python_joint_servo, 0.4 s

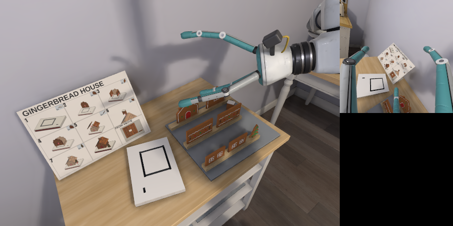R joints 80 35 -61 142 -147 82 -25, 494 85 428, 81 51 -27, 53 -85 0, 175, tips 0 -96 200, 83 48 200, -83 48 200. Torso joints 440. Base. Camera 223 380 691, 57 -45 -68, -68 -73 -9
arm.servo_j([1.396, 0.605, -1.065, 2.474, -2.559, 1.438, -0.429])
arm.gripper.move(0.175)
arm.move_thumb(0.000, -0.096, 0.200)
arm.move_index(0.083, 0.048, 0.200)
arm.move_middle(-0.083, 0.048, 0.200)
torso.move(0.440)
base.move(0.000, 0.000, 0.000)

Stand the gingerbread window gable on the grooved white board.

arm.servo_j([1.397, 0.590, -1.072, 2.456, -2.563, 1.437, -0.434])
base.move(0.020, 0.011, 0.000)
